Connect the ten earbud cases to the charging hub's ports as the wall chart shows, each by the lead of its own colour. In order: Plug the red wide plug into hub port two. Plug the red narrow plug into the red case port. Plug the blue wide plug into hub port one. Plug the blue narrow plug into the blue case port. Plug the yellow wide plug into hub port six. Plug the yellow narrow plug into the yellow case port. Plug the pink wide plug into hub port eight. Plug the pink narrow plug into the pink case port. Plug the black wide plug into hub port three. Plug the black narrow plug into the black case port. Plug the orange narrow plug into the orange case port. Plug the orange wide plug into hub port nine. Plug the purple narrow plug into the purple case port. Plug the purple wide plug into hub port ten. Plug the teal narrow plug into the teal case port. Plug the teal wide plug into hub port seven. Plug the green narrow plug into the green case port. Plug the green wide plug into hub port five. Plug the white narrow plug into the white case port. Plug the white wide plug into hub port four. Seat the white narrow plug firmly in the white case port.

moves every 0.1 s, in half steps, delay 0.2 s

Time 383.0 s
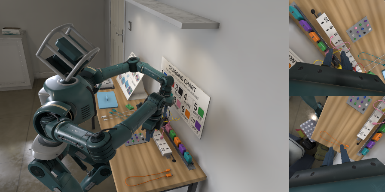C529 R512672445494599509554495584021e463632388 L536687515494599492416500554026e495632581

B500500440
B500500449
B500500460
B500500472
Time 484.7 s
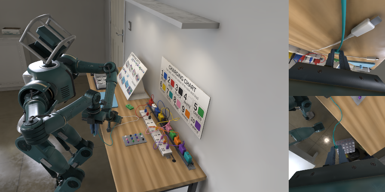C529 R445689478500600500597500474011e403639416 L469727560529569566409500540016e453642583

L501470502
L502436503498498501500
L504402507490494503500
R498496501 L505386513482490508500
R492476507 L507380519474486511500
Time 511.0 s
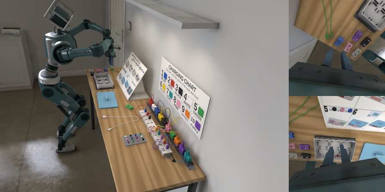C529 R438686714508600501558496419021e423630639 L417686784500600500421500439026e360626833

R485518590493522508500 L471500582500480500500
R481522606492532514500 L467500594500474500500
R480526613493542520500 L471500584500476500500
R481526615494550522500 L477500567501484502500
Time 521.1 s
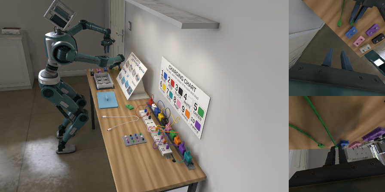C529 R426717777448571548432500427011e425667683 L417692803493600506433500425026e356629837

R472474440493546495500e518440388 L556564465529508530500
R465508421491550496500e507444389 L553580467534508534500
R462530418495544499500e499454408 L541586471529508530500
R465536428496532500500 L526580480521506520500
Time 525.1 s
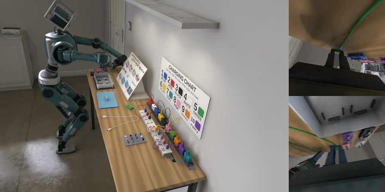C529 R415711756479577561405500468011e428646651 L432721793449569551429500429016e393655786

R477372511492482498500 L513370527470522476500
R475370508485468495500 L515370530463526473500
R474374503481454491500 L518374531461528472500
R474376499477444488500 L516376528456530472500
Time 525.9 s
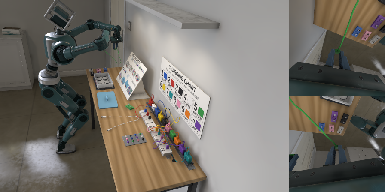C529 R405662756466590527436499423011e424622666 L436671799494599514408500461016e370621821

R498486434486436476500 L481516448484508496500
R503494422489438474500 L492508479
R507498405493438472500 L500502496498500501500
R512502393495438471500
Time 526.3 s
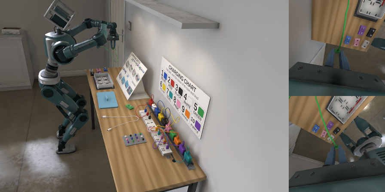C529 R404657743477597503476498403011e422617667 L432671789500600500405500469016e367622826

R517504382497440471500
R521506374499444475500
R520506384501458481500
R518508404500474488500
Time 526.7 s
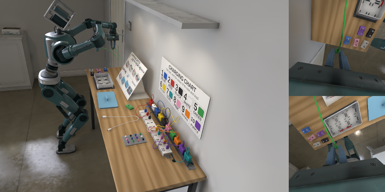C529 R407658719498600496519497402011e421618648 L432671789500600500405500469016e367622826

R511506443500486493500
hold
hold
hold
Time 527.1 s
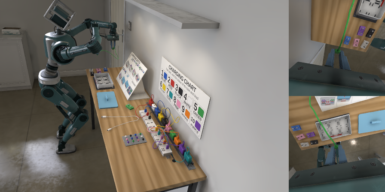C529 R409659706505600497532496405011e418621635 L432671789500600500405500469016e367622826

hold
hold
hold
hold
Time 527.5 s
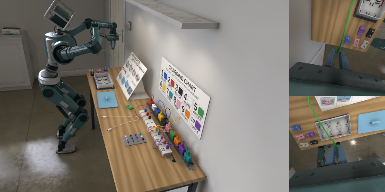C529 R409659706505600497531495405011e418621635 L432671789500600500405500469016e367622826

hold
B500499500
B500497500
B500494500
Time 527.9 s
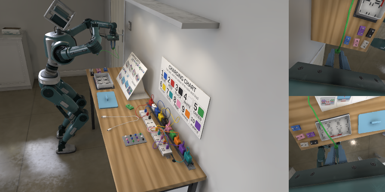C529 R409659706505600497531495405011e418621635 L432671789500600500405500469016e367622826

B501492500
B501490500
B501489500
B501487500
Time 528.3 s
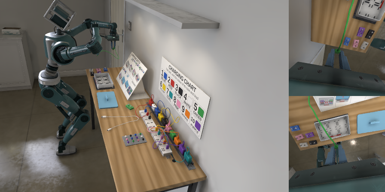C529 R410659703505600497531495405011e420621632 L433671786500600500405500469016e368622823

B501485500
B501483500
B501481500
B501479500
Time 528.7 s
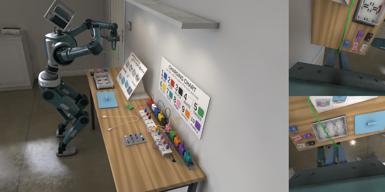C529 R413659697505600497531495405011e422621627 L436671780500600500405500469016e370622817

B501477500
B502475500
B502474500
B502472500
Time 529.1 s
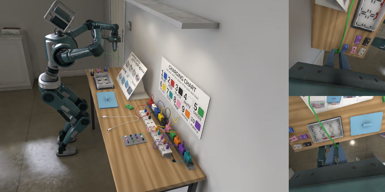C529 R416659688505600497531495405011e425621618 L439671772500600500405500469016e374622808

B502471500
B502469500
B502468500
B502466500
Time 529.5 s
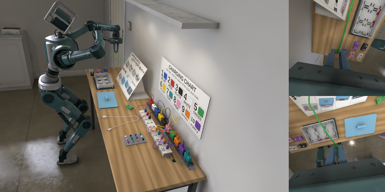C529 R420659677505600497531495405011e430621607 L443671760500600500405500469016e378622797

B502465499
B502464499
B502463500
B502462500
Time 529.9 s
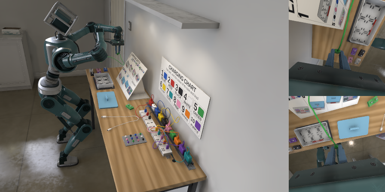C529 R426659663505600497531496405011e435621593 L449671747500600500405500469016e384622783

B503461500
B503460500
B503460500
B502459500
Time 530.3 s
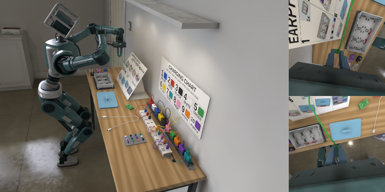C529 R432659648505600497531496405011e441621578 L455671731500600500405500469016e390622768

B502459500
B502458500
B503458500
B503457500
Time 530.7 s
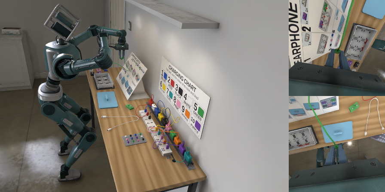C529 R438659632505600497531496405011e447621562 L461671715500600500405500469016e396622752

B503457500
B503457500
B503458500
B503458500
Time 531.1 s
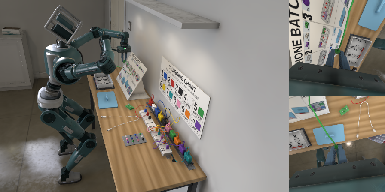C529 R444659616505600497531496405011e454621545 L468671699500600500405500469016e402622735

B502458500
B502458500
B502459499
B503459499
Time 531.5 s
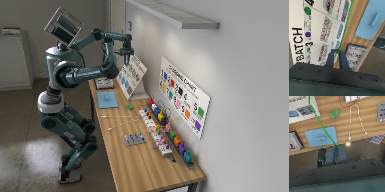C529 R451659599505600497531496405011e460621529 L474671682500600500405500469016e409622719

B503460500
B503461500
B502462500
B502463500
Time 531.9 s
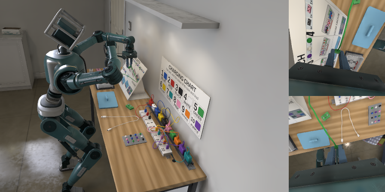C529 R457659583504600497531496405011e466621513 L480671666500600500405500469016e415622703

B502464500
B502465500
B502467500
B502468500
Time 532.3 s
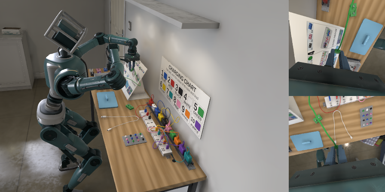C529 R462659569504600497531496405011e471621499 L486671652500600500405500469016e421622689

B502469500
B502470500
B502472500
B502474500
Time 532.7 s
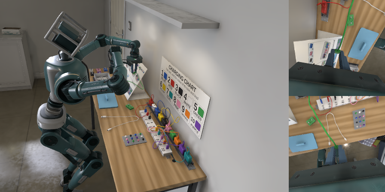C529 R467659557505600497531496405011e476621486 L490671640500600500405500469016e425622677

B502475500
B501477500
B501479500
B501481500
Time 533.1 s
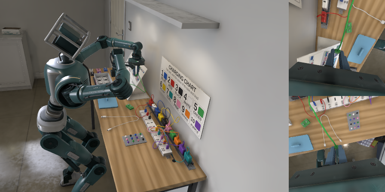C529 R471659547504600497531496405011e480621477 L494671630500600500405500469016e429622667

B501482500
B501484500
B501487500
B501489500
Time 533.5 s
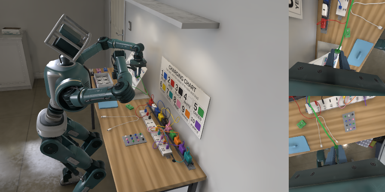C529 R474659540504600497531496405011e483621470 L497671623500600500405500469016e432622660

B501490500
B501492500
B500495500
B500497500
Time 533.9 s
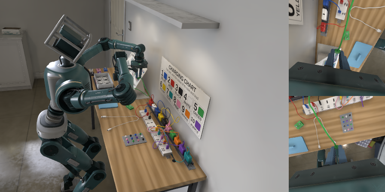C529 R475659536504600497531496405011e484621466 L499671619500600500405500469016e434622656

hold
hold
hold
hold
